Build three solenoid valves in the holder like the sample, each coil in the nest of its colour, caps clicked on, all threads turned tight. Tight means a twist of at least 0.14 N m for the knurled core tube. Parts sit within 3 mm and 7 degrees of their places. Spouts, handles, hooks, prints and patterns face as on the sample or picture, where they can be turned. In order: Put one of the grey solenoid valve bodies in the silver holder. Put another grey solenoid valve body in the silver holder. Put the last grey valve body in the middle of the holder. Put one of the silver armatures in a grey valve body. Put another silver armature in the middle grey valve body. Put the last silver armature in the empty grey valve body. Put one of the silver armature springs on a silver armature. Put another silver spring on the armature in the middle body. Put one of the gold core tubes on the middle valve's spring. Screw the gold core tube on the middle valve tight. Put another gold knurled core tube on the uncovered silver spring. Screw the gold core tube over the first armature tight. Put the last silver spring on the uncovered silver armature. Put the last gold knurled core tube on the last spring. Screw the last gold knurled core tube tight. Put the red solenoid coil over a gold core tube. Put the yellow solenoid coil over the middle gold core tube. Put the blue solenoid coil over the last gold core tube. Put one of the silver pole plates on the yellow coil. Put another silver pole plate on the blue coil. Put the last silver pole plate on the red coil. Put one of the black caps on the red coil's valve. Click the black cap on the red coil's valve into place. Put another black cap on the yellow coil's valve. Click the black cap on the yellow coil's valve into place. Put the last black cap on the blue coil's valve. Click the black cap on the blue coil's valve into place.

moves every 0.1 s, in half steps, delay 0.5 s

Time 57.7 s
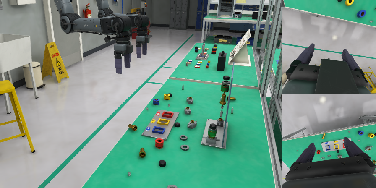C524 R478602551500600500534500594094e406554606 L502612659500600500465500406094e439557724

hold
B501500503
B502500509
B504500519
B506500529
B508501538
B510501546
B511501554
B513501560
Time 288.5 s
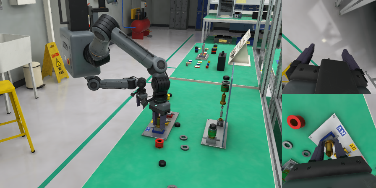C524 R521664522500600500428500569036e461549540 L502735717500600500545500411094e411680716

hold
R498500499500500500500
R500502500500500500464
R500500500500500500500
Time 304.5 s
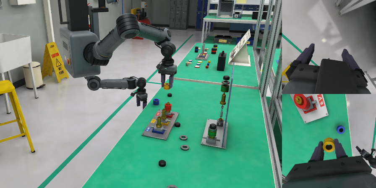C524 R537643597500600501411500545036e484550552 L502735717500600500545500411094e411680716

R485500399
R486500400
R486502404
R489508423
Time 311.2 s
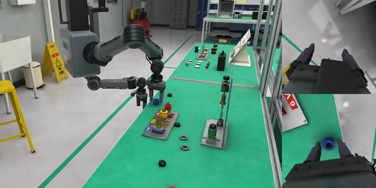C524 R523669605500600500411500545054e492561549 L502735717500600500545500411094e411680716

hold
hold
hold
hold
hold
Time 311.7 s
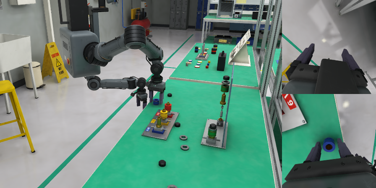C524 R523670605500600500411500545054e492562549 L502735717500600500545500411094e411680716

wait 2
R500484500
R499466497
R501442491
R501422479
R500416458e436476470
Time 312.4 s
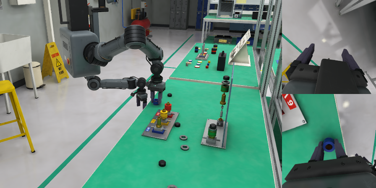C524 R523670605500600500411500545036e492562549 L502735717500600500545500411094e411680716

R498424438e428480468
R497440421e423480469
R498456412e420462486
R499470403e423462495
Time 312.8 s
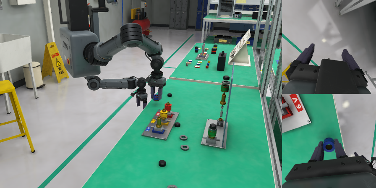C524 R523661603500600500411500545036e488559547 L502735717500600500545500411094e412680716

R499480398e431476493
R499488398
R499494398e456500487
R497498397e462504489
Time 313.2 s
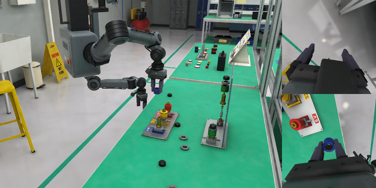C524 R522646589500600500411500545036e473555540 L502735717500600500545500411094e411680716

R497500397
R498500396
R500500397
R500500401
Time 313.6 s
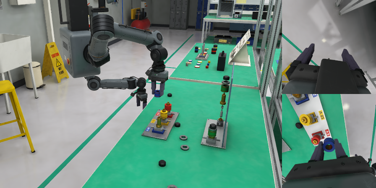C524 R522642567500600500411500545036e457549539 L502735717500600500545500411094e411680716

R499502406
R497508421
R500514443
R500516469
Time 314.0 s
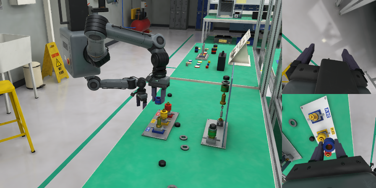C524 R521642544500600500411499546036e450549537 L502735717500600500545500411094e411680716

R501514491
hold
hold
R500500500
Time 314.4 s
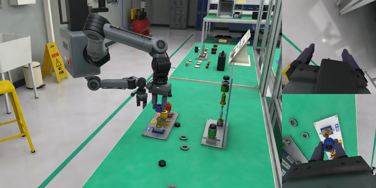C524 R521643525500600500411500546036e450549537 L502735717500600500545500411094e411680716

hold
R500502500
R500510500
R500518500
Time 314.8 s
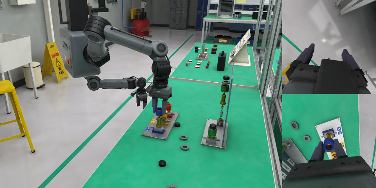C524 R521645522500600500411500545036e451551536 L502735717500600500545500411094e411680716

R500520500
R500518500
R500522500
R500526500
R500530500
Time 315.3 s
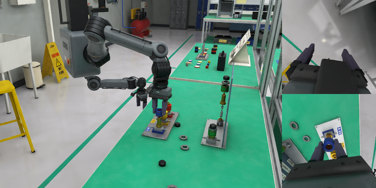C524 R521647522500600500411500545036e451551536 L502735717500600500545500411094e411680716

R500532500
R500528500
R500518500
R500508500
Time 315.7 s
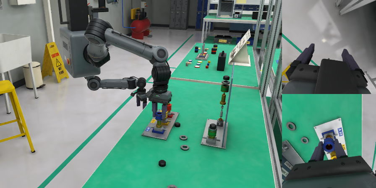C524 R521652522500600500411500545036e452553535 L502735717500600500545500411094e411680716

hold
hold
R500500500500500500515
hold
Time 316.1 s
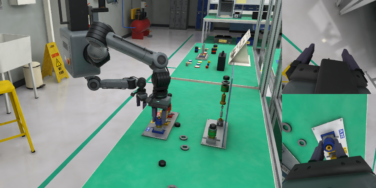C524 R521658522500600500411500545036e453556533 L502735717500600500545500411094e412680716

hold
hold
hold
hold
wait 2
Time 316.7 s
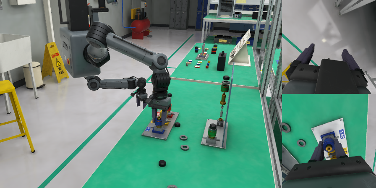C524 R521659522500600500411500545036e454557533 L502735717500600500545500411094e411680716

R500484500
R501466498
R503450495
R509442489500500500504
R528456466
R548478441
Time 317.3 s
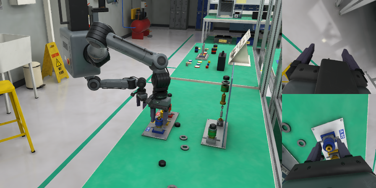C524 R521659522500600500411500545051e454557533 L502735717500600500545500411094e411680716

R562494426
R565502420
R562514423
R558524425
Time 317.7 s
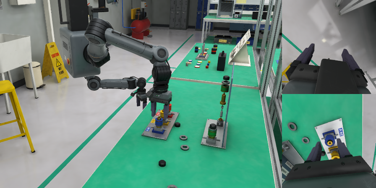C524 R522649521500600500411500545051e452552535 L502735717500600500545500411094e411680716

R551542435
R545558446
R529564461
R513560480
